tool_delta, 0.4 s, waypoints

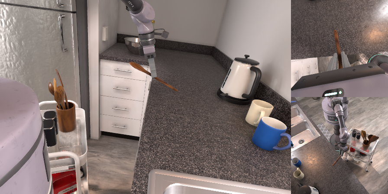R 72 278 815, 30 95 7, 3 7 -100, 16. Camera 1318, 5 44 89, 99 -12 0

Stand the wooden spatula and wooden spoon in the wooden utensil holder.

R402493434497452518495
